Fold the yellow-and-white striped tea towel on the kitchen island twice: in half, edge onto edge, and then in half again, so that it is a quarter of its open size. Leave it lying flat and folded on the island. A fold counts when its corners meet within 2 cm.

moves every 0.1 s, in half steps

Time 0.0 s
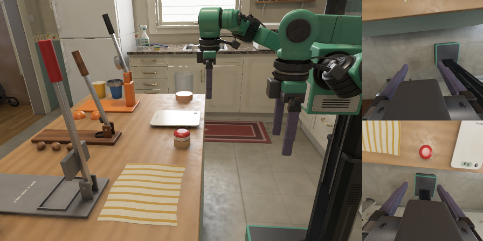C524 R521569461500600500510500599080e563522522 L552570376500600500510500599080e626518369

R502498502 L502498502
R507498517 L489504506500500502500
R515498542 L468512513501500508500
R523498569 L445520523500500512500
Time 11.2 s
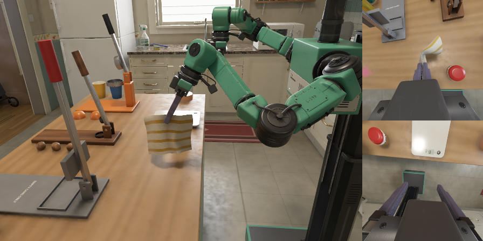C524 R538569514500600500510500599080e584527569 L485584438453588490509516598003e558570399

hold
L504502499500498500500
L503522491502490500500
L501544484506482501500
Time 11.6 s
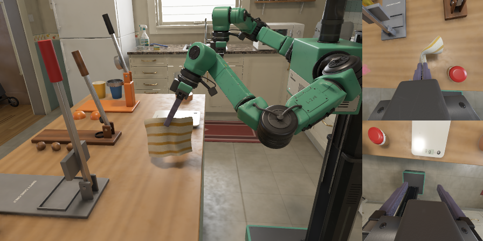C524 R538569514500600500510500599080e584527569 L485587437453588489504515599003e558571399

L499552470512482500500
L497548458518488501500
L498544450520496501500
L500538445522500501500
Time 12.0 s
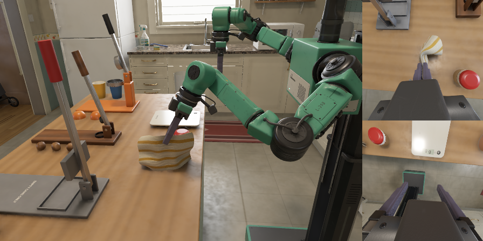C524 R537569514500600500510500599080e584527569 L484598427454589498497501600003e566577392

L498534446528502500500
L498532446534504499500
L498526446540510500500
L498522448547512501500
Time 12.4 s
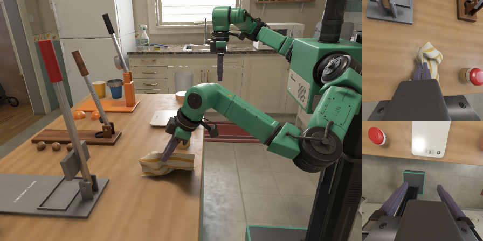C524 R538569514500600500510500599080e584527569 L483605415455586525502473596003e576579382

L498520450546512499500
L499520452542514499500
L497524458530514499500
L499528466518514497500
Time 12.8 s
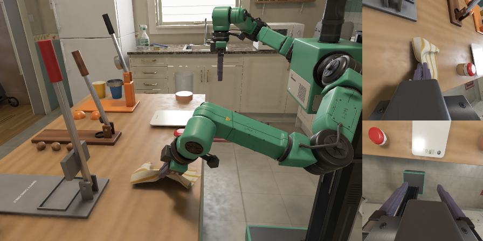C524 R538569514500600500510500599080e584527569 L482611405460575553511447584003e580579379

L500526472510512498500
L500522476508510499500
L502512488504506499500
L504502497
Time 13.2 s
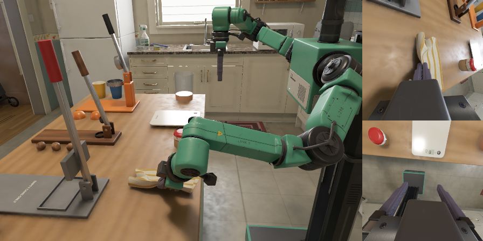C524 R537569514500600500510500599080e584527569 L481615400464572559516442580003e576577381

hold
hold
hold
hold
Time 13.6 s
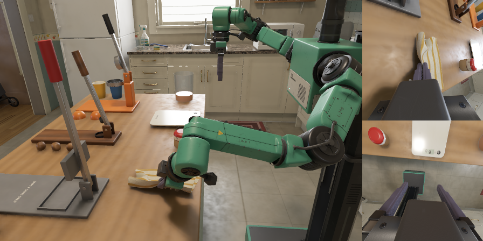C524 R538569514500600500510500599080e584527569 L481615400464573559515443581003e576577381

L502498498500500500518
L503498491
L501496482
L499494470
